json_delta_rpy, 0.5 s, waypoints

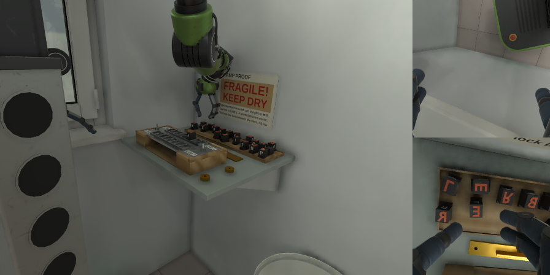R 602 -73 88, -1 -4 -100, -17 -98 4, 44, tips 0 -31 146, 12 30 147, -12 30 147. L 154 193 52, 32 -11 -94, -88 32 -34, 126, tips 0 75 145, 12 -74 147, -12 -74 147. Base. Camera -312 -472 309, 87 37 -31, 41 -91 4

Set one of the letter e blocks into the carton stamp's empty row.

{"right": {"position": {"x": 4.8, "y": 5.6, "z": -10.0}, "rotation": {"roll": -0.1, "pitch": -0.4, "yaw": -0.4}, "thumb": {"thumb_x": 0.0, "thumb_y": -0.2, "thumb_z": -0.1}, "index": {"index_x": 0.0, "index_y": -0.3, "index_z": 0.0}, "middle": {"middle_x": 0.0, "middle_y": -0.3, "middle_z": 0.0}}, "left": {"position": {"x": -0.2, "y": 0.1, "z": 0.0}}, "base": {"forward": 0.0, "left": 0.1, "turn_left": 0.0}}
